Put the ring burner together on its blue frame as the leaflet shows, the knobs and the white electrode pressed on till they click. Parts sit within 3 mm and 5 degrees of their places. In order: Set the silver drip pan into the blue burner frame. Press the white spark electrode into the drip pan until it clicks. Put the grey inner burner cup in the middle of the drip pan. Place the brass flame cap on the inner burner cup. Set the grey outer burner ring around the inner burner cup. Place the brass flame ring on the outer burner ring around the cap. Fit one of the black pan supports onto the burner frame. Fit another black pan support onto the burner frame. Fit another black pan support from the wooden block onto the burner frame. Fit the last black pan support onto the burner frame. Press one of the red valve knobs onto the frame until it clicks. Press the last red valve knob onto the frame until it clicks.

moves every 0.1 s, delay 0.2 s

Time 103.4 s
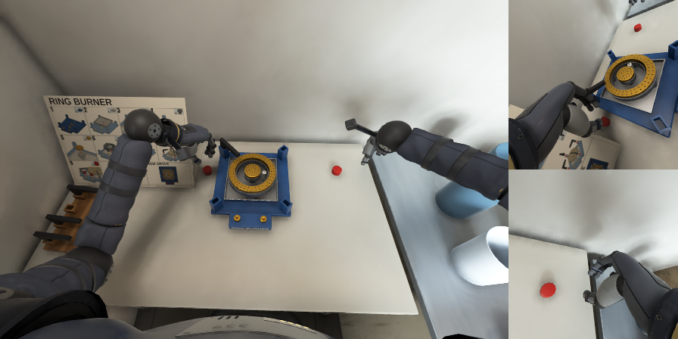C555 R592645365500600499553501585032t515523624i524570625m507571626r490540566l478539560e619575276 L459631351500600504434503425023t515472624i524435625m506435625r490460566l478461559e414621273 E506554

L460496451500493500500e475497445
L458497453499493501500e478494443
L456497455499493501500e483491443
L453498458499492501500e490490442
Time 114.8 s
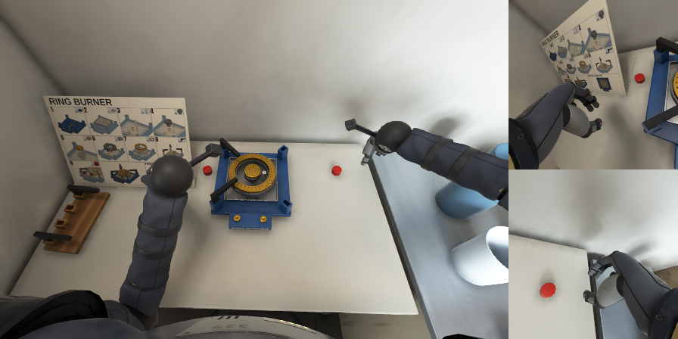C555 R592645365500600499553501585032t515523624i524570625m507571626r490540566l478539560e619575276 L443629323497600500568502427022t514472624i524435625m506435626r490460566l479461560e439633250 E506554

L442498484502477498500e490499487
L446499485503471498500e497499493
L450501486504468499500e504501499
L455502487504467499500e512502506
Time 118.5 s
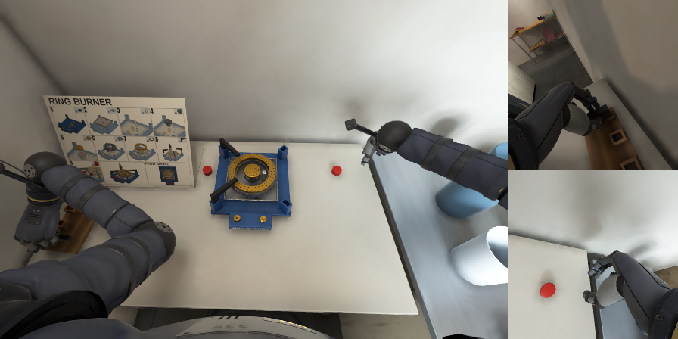C555 R592645365500600499553501585032t515523624i524570625m507571626r490540566l478539560e619575276 L358650300469595503511500599015t515468625i524438626m506438626r490460567l479461560e444621285 E506554

Lt500500499i500502499m500506499
Lt501493498i499505498m500503499r500500499l500500499
Lt502481493i498509496m500506496r500500497l500500498
Lt503471489i497513495m499510494l501500497
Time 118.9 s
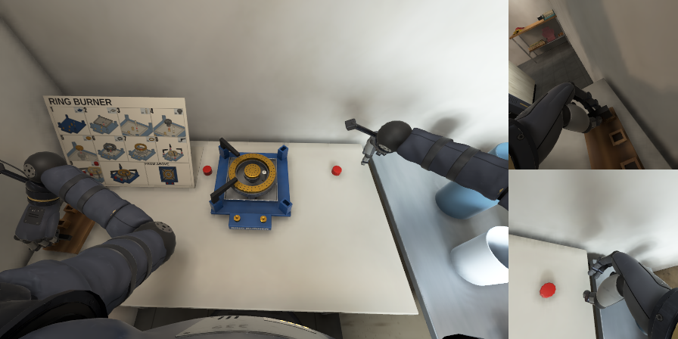C555 R592645365500600499553501585032t515523624i524570625m507571626r490540566l478539560e619575276 L358649300469595503511500599010t515467625i524443626m506443626r490460567l479461560e444621285 E506554

L500494500t503470487i497515494m499512493r500500497
L500484500m499513493r500500497l501499497
L502477501500502500500r500500497
L506473502500505500500r500500497l500500498
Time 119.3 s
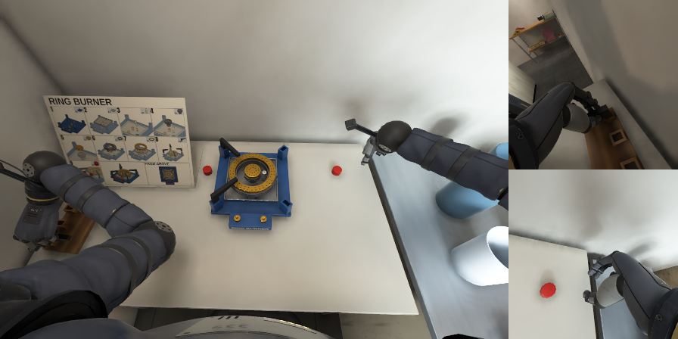C555 R592645365500600499553501585032t515523624i524570625m507571626r490540566l478539560e619575276 L358648300470595503511500599006t515464624i524443626m506442625r490460563l479461557e444621285 E506554

L514475505500512499500r500500497l500500498e507505491
L523479509500521499500e506516473
L532484513500528500500r500499497l500499498e504522459
L537487516500532500500e500522454
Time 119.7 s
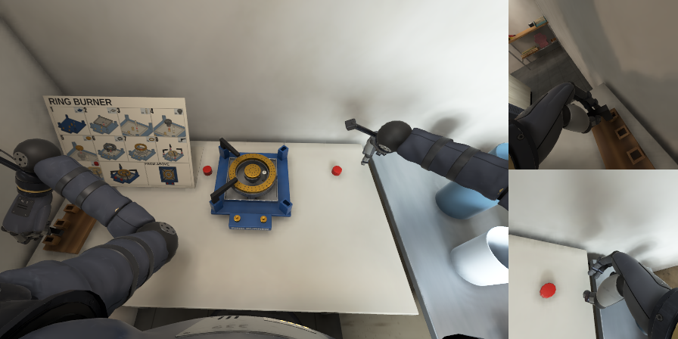C555 R592645365500600499553501585032t515523624i524570625m507571626r490540566l478539560e619575276 L362637302471595508525500597006t515464624i524443626m506442625r490460560l479460554e446621285 E506554

L539489517500534499500e492518453
L541491518499534499500r499499498l500499498e493513459
L542493519499534499500e496509467
L543494520500534499500e498506473
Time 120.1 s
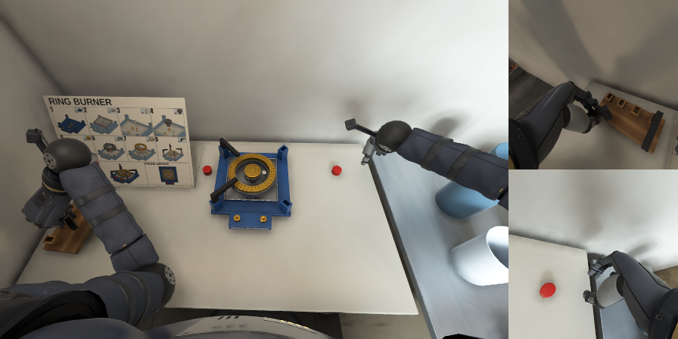C555 R592645365500600499553501585032t515523624i524570625m507571626r490540566l478539560e619575276 L379631310478595520568500574006t515464624i524443626m506442625r490459558l479459553e445630266 E506554

L545494520500534499500r500498499e497504477
L546494521500534499500e498503482
L548495523500534500500e501502488
L550495525499534500500e502501493
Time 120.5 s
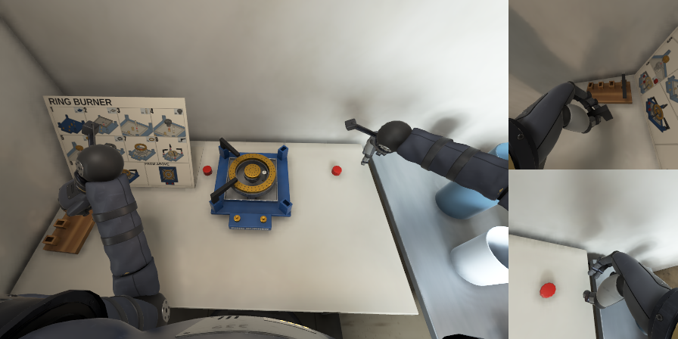C555 R592645365500600499553501585032t515523624i524570625m507571626r490540566l478539560e619575276 L399629319491596527595500530006t515464624i524443626m506442625r490458556l478459551e444633253 E506554

L552496526499534499500e502500498
L554496527500533499500e502500503
L556497527500531500500e504500508
L556497528500528500500e506498513
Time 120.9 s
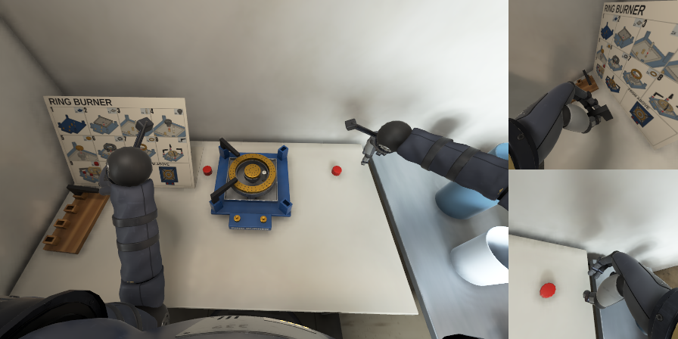C555 R592645365500600499553501585032t515523624i524570625m507571626r490540566l478539560e619575276 L423627330506596526598500479006t515464624i524443626m506442625r490457556l478459551e444633250 E506554

L556497528500525499500e503497518
L556498528501522499500e496496523
L556499528501518500500e502495526
L556500529500514500500e508492529
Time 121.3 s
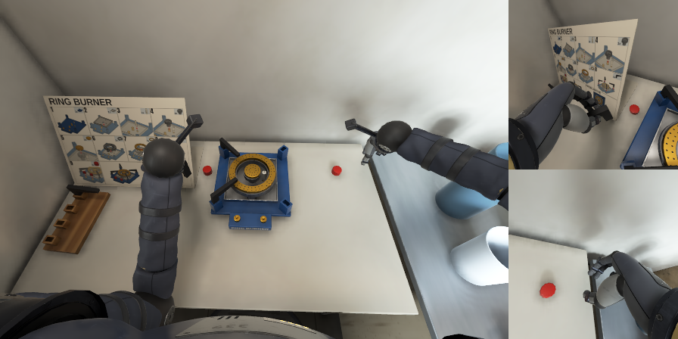C555 R592645365500600499553501585032t515523624i524570625m507571626r490540566l478539560e619575276 L448626341516596521581500441006t515464624i524443626m506442625r490457556l478459551e446632255 E506554

L557500528500509499500e511489532
L557500528500505499500e508486536
L557501528e507483540
L556502528e508479542
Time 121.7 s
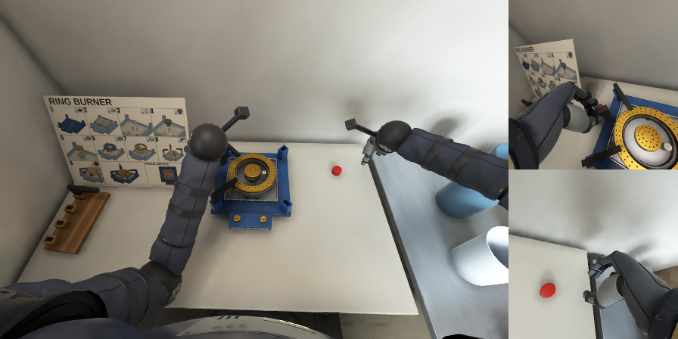C555 R592645365500600499553501585032t515523624i524570625m507571626r490540566l478539560e619575276 L474627353519597518568500427006t515464624i524443626m506442625r490457556l478459551e449629268 E506554

L556504527e510474543
L556504527e512468544
L553506527e516466540
L549508525e520465534
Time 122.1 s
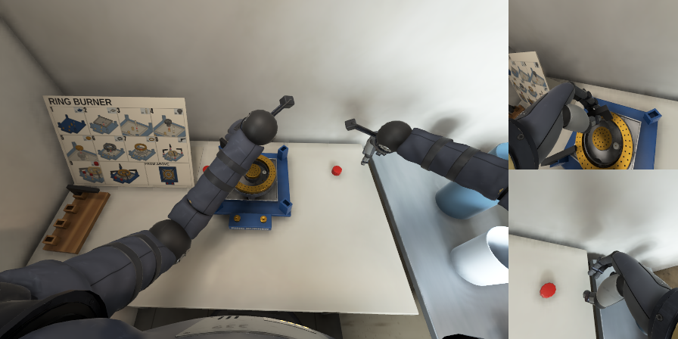C555 R592645365500600499553501585032t515523624i524570625m507571626r490540566l478539560e619575276 L499629365519597517567500426006t515464624i524443626m506442625r490457556l478459551e453620286 E506554

L539509520501499499500e519470525
L524509514t505472487i497516493e513479516
L512507508e506488509
hold
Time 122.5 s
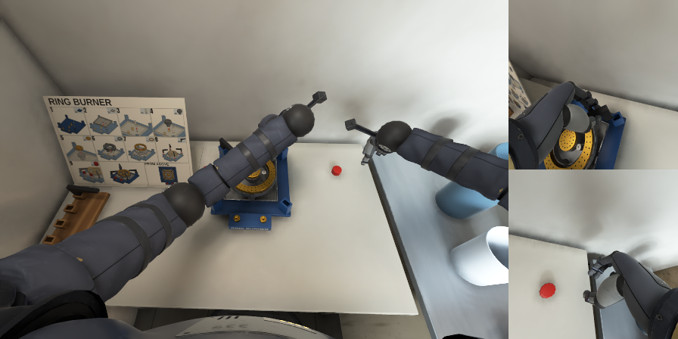C555 R592646365500600499553501585032t515523624i524570625m507571626r490540566l478539560e619575276 L519633374519597517567500426006t515464624i524443626m506442625r490457556l478459551e461605300 E506554

L500499501
hold
hold
hold
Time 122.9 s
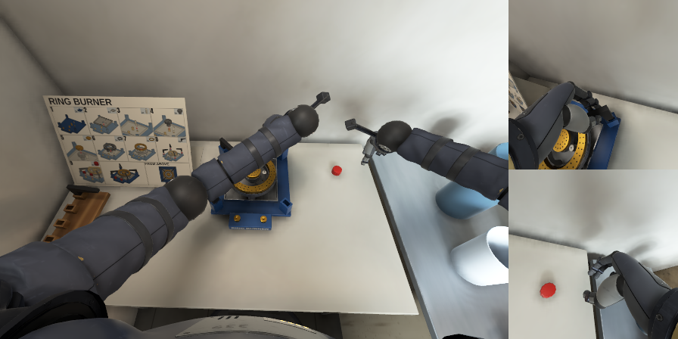C555 R592645365500600499553501585032t515523624i524570625m507571626r490540566l478539560e619575276 L521634375520596518568500426006t515464624i525443625m506442625r490457556l478459551e463602303 E506554

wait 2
L500503500500498501500
L500506501501497501500e502496502
L500506501e499496504
L499506500500499500500e497497504
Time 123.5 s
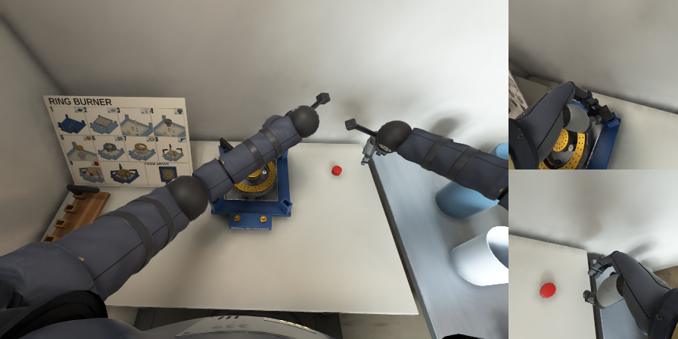C555 R592645365500600499553501585032t515523624i524570625m507571626r490540566l478539560e619575276 L521635376519597518569500428006t515464624i525443625m506442625r490457556l478459551e463602303 E506554

L499509499e497497504
L499512500e496496504
L500512500e497497503
L500510500e498499502
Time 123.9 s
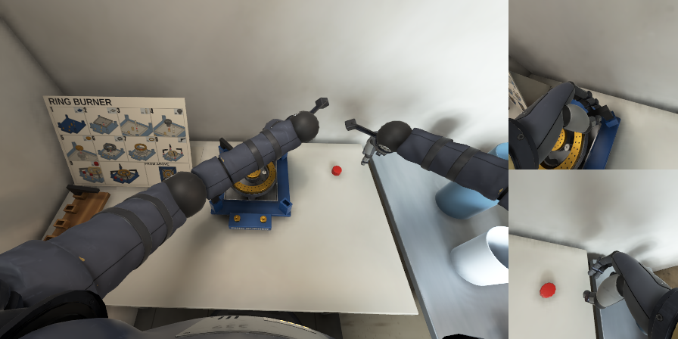C555 R592645365500600499553501585032t515523624i524570625m507571626r490540566l478539560e619575276 L521640376518596519570501429006t515464624i525444625m506442625r490457556l478459551e462601304 E506554

L499506500e499500501
Le499500500
hold
hold
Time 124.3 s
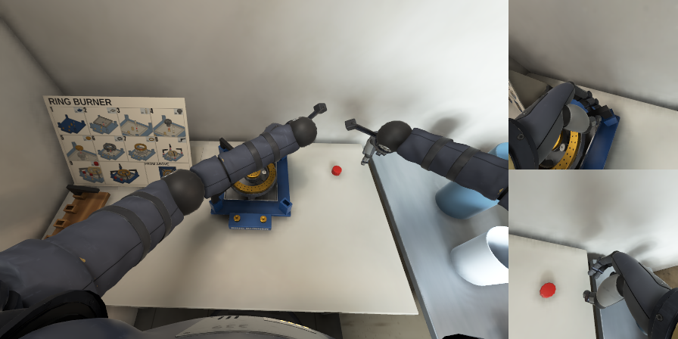C555 R592645365500600499553501585032t515523624i524570625m507571626r490540566l478539560e619575276 L521643376518596519570501429006t515464624i525444625m506442625r490457556l478459551e461600305 E506554

L500500500t504478491i496512495m499510495
Lt501492498i498504499m500504499
L500501500t500501500i500499500m500499500e499496503
Lt500502500i501498500m500498500e498496504
Lt500503500i501497500m500497500
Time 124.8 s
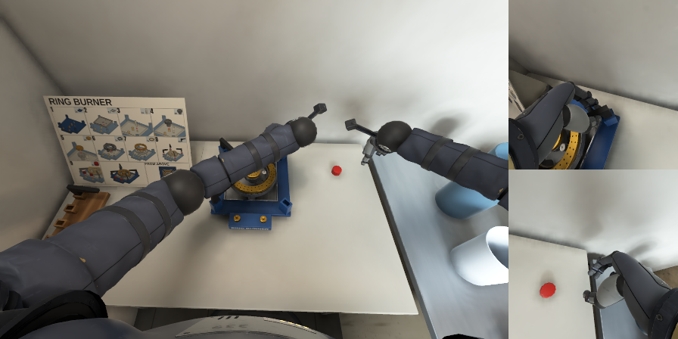C555 R592645365500600499553501585032t515523624i524570625m507571626r490540566l478539560e619575276 L521643376518596519570501429008t515465624i525443626m506442626r490457556l478459551e461600305 E506554

Lt500503500i501496500m500496500
Lt500506500i499493500m500494500r500502504l500500503
Lt500504500l500501503
Lr500502507l501502506
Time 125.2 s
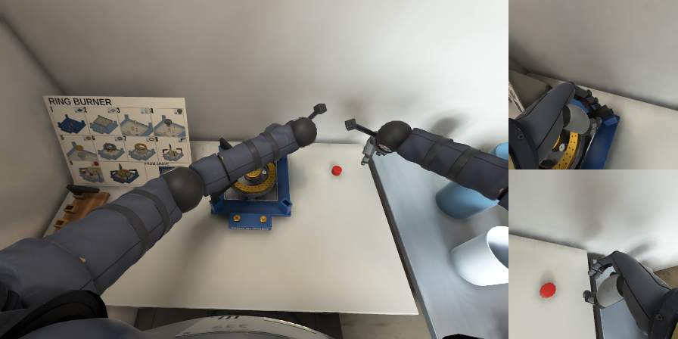C555 R592645365500600499553501585032t515523624i524570625m507571626r490540566l478539560e619575276 L521644376518596519570501429015t515468625i526439626m506438626r490457556l478459551e461599306 E506554

Li499499500r500500504l500501504
Lr500500503l500500503
Lr500500502l500500502
Lr500500502e499497503
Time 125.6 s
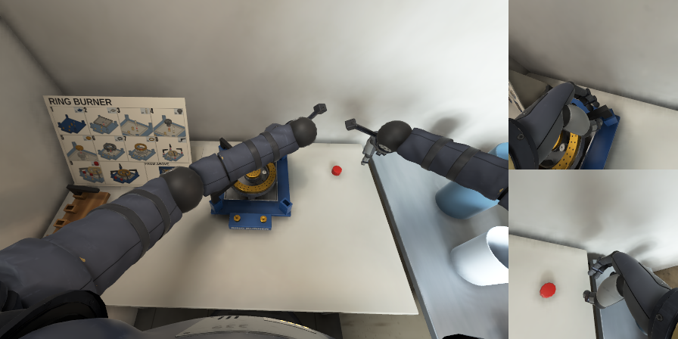C555 R592645365500600499553501585032t515523624i524570625m507571626r490540566l478539560e619575276 L521643376518596519570501429023t515472625i524434626m506434626r490459562l478460557e461599306 E506554

Lr500500502
L499498500r500500502l501500501e497494505
L499491500e495490508
L499483500r500501501e493487510
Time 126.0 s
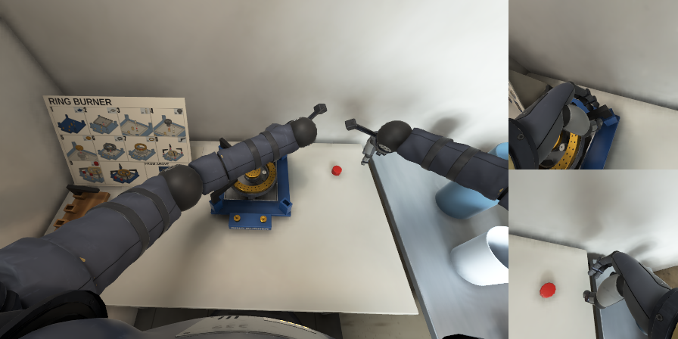C555 R592645365500600499553501585032t515523624i524570625m507571626r490540566l478539560e619575276 L521644376518596519570501429023t515472625i524434626m506434626r490459565l478460558e461598307 E506554

L494483496500504500500l500501501e484493508
L487488491500509500500e471501504
L474492484500518500500
L463494477499526500500
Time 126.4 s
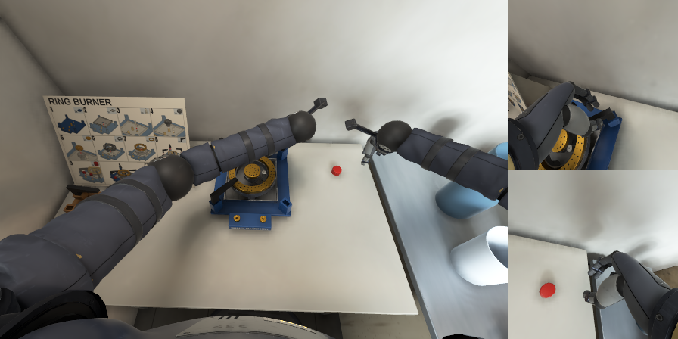C555 R592645365500600499553501585032t515523624i524570625m507571626r490540566l478539560e619575276 L519637375519596519567501426023t515472625i524434626m506434626r490460566l479461559e456594310 E506554

L455496473499531500500
L452496473500533499500e415493483
L452497474499534499500e417484478
L453498476499535499500e424478473
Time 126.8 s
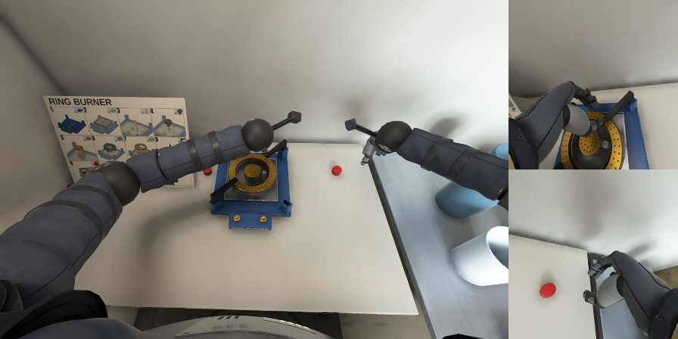C555 R592645365500600499553501585032t515523624i524570625m507571626r490540566l478539560e619575276 L503635364525596510532501405023t515472625i524434626m506434626r490460566l478461560e428597308 E506554

L453498478499535499500
L453498479499534499500
L456498483499532499500
L460498486499529499500
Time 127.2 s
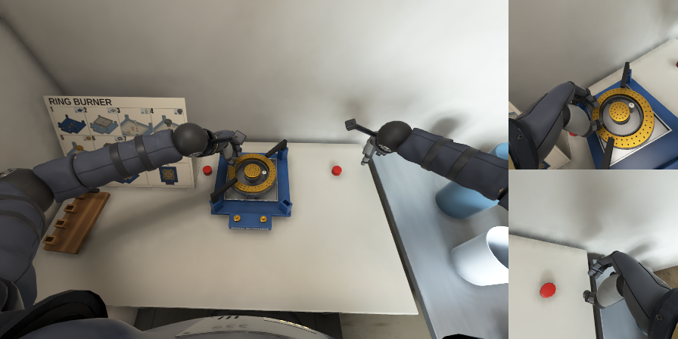C555 R592645365500600499553501585032t515523624i524570625m507571626r490540566l478539560e619575276 L482634353526596495480500402023t515472625i524434626m506434626r490460566l478461560e395588297 E506554

L465498489500526499500
L468499491500524499500
L469499491500523499500
L468499491500523500500
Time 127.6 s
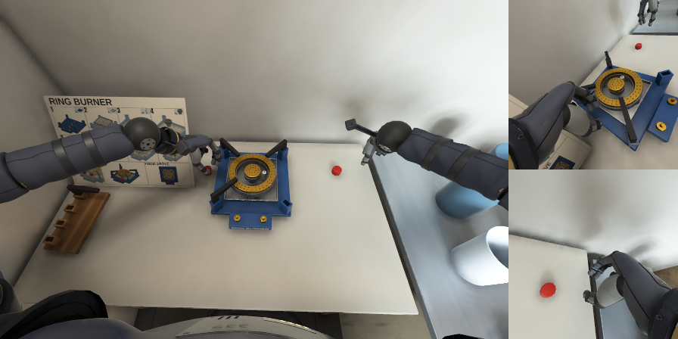C555 R592645365500600499553501585032t515523624i524570625m507571626r490540566l478539560e619575276 L465633346522596484441500419023t515472625i524434626m506434626r490460566l478461560e378575286 E506554

L466499490499525500500
L463499490499528500500
L460500489499531499500
L457500489499534499500
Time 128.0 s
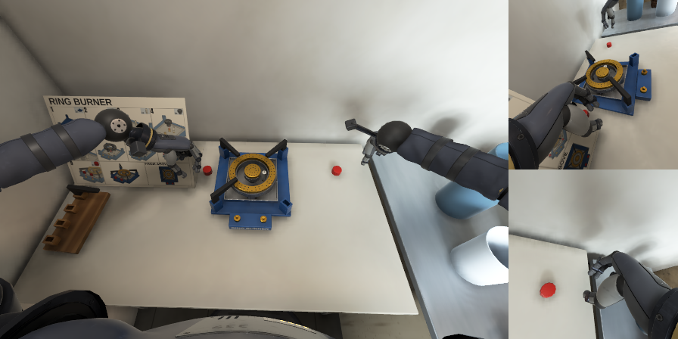C555 R592645365500600499553501585032t515523624i524570625m507571626r490540566l478539560e619575276 L450633342515596477416500446023t515472625i524434626m506434626r490460566l478461560e374571281 E506554

L456500490500535500500
L456500491500535500500e506499511
L455500492499535500500e508498514
L455501493499535501500e509497515
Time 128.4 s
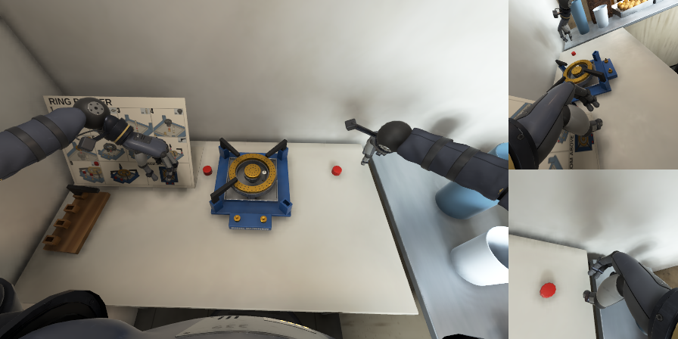C555 R592645365500600499553501585032t515523624i524570625m507571626r490540566l478539560e619575276 L430633337503596472400501493023t515472625i524434626m506434626r490460566l478461560e374572281 E506554

L455502494499535501500e509496514
L455502495499535502500
L455502496499535502500
L455502497500535502500
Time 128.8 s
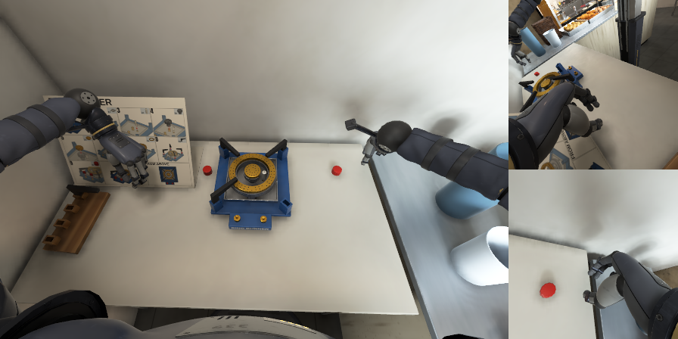C555 R592645365500600499553501585032t515523624i524570625m507571626r490540566l478539560e619575276 L410634334489596474410501544023t515472625i524434626m506434626r490460566l478461560e377570287 E506554

L454502499500535502500
L454503501499535502500e503491505
L455504502500535502500e500488504
L454504503500534502500e498492501
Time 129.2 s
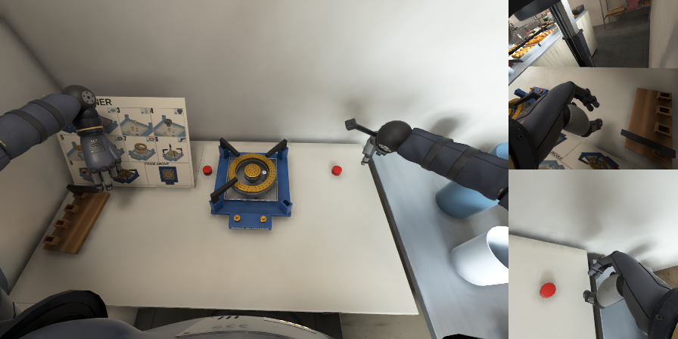C555 R592645365500600499553501585032t515523624i524570625m507571626r490540566l478539560e619575276 L389635334476596484445501583023t515472625i524434626m506434626r490460566l478461560e380570291 E506554

L455505504500533502500e496495496
L459506506500531501500e495496494
L470507506500523501500e497497497
L482506505501514502500
